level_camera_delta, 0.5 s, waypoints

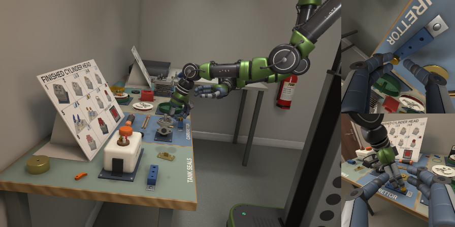R 166 281 1085, -90 15 -41, -42 -4 91, 33, tips 0 -26 145, 12 25 147, -12 24 147. L 82 388 1043, 13 89 43, -80 35 -48, 18, tips 0 18 146, 12 -17 146, -12 -17 146. Base. Camera 426, 3 34 94, 100 -9 0

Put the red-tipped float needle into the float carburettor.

R500500500500500500501t500500500i500500500m500500500 L491452484485480496516t500508500i500492500m500492500 B500500500
